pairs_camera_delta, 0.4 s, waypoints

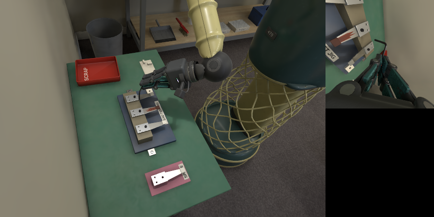R -53 -92 640, -89 12 44, -39 -69 -61, 3. Camera 605, 11 -57 -81

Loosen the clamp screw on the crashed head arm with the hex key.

position x=-4 y=+30 z=+1 rotation rx=+6.3 ry=-1.8 rz=-1.9 grip=-3
